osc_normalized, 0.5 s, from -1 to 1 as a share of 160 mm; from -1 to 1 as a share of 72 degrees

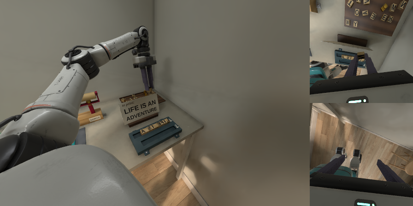R 273 -182 226, 0 0 -100, 0 -100 0, 128. L 492 472 199, -2 -22 -98, 99 11 -5, 27. Base. Head 45 34. Camera 132 63 455, 58 59 -56, 71 -70 0

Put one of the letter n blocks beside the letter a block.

[0.000, 0.000, 0.000, 0.000, 0.000, 0.000, -1.00, -0.456, -0.265, -0.167, 0.010, 0.018, -0.542, 1.00, 0.000, 0.000, 0.000, 0.000, 0.000]
